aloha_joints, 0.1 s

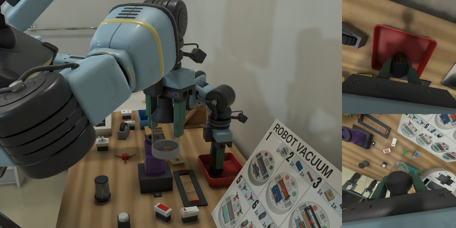R joints 136 37 -82 98 -74 105 -162, 493 -175 1080, 1 0 -100, 73 -69 1, 57. L joints 112 7 -91 42 -92 83 -138, 668 116 828, 0 0 -100, 14 -99 0, 38. Torso joints 380. Base. Camera 464 -790 1351, 6 93 -37, 100 -6 0
[1.961, 0.129, -1.596, 0.728, -1.613, 1.456, -2.400, 0.34, 2.371, 0.641, -1.432, 1.713, -1.293, 1.841, -2.828, 0.52, 0.380, 0.000, 0.000, 0.000]

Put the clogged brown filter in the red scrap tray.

[1.956, 0.128, -1.598, 0.727, -1.615, 1.450, -2.400, 0.47, 2.372, 0.641, -1.432, 1.711, -1.293, 1.841, -2.830, 0.43, 0.380, 0.000, 0.000, 0.000]
